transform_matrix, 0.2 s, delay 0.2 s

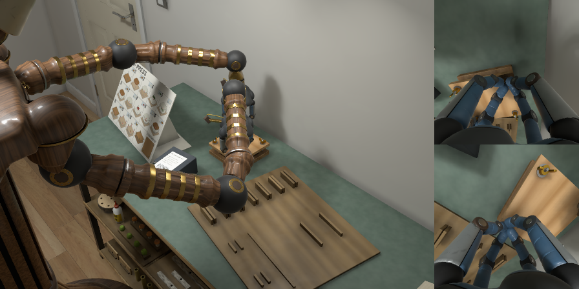R 741 -138 78, 7 4 -100, 97 -24 6, 0, tips 0 -10 174, 15 -8 177, 3 9 174, -13 6 176. L 872 -3 77, 0 -4 -100, 84 55 -2, 2, tips 0 12 175, 14 -7 177, -2 -10 175, -14 7 177. Base. Camera -195 -1207 1193, 49 63 -60, 76 -65 -5
right matrix: 0.241 0.968 0.068 0.741 0.969 -0.244 0.043 -0.138 0.058 0.056 -0.997 0.078; gripper: 0.000; thumb: 0.000 -0.010 0.174; index: 0.015 -0.008 0.177; middle: 0.003 0.009 0.174; ring: -0.013 0.006 0.176
left matrix: -0.550 0.835 0.001 0.872 0.834 0.550 -0.038 -0.003 -0.032 -0.020 -0.999 0.077; gripper: 0.002; thumb: 0.000 0.012 0.175; index: 0.014 -0.007 0.177; middle: -0.002 -0.010 0.175; ring: -0.014 0.007 0.177
base: 0.000 0.000 0.000

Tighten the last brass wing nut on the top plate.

right matrix: 0.544 0.836 0.073 0.742 0.836 -0.547 0.037 -0.139 0.070 0.041 -0.997 0.078; thumb: 0.000 -0.005 0.172; index: -0.001 0.000 0.168; middle: 0.000 0.000 0.169; ring: 0.002 0.000 0.167
left matrix: -0.253 0.968 0.001 0.872 0.967 0.253 -0.035 -0.002 -0.035 -0.008 -0.999 0.077; gripper: 0.000; thumb: 0.000 0.006 0.173; index: 0.002 0.000 0.170; middle: 0.000 -0.001 0.170; ring: -0.001 0.000 0.170
